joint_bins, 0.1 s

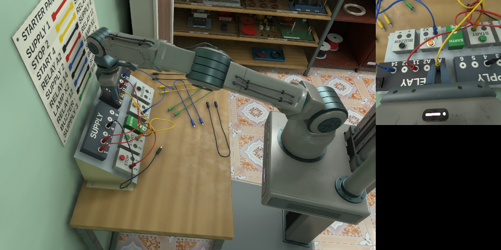R joints -17 65 -49 54 42 80 -29, 726 -28 952, -5 -2 -100, -15 99 -1, 10. Torso joints 536. Base. Camera 366 652 1692, 9 -63 -77, -98 -20 6

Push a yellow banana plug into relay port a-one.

129 129 128 126 128 128 129 0 128 128 128 128
